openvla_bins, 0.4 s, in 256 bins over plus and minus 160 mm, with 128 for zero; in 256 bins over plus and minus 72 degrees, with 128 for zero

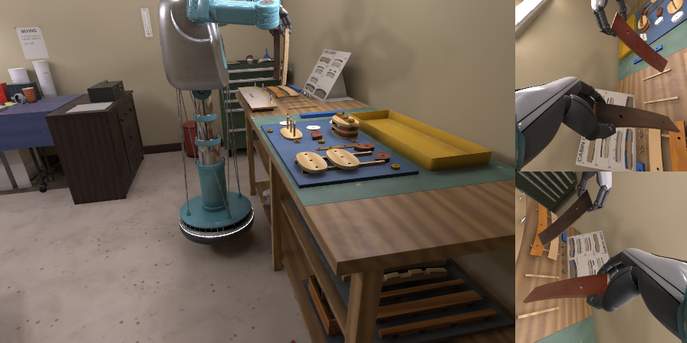R 143 -698 1570, 35 85 39, 50 -52 69, 38, tips 16 21 124, 20 80 126, 4 69 124. L 111 -816 1830, 34 81 49, -72 -12 69, 38, tips 14 -19 124, 21 -78 126, 4 -65 123. Base. Camera 1266, -5 -91 -41

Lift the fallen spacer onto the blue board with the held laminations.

124 145 92 128 97 106 61 127 128 128 128 128 128 128 129 128 119 150 80 128 165 137 61 128 128 128 128 128 128 128 128 128 128 128 128
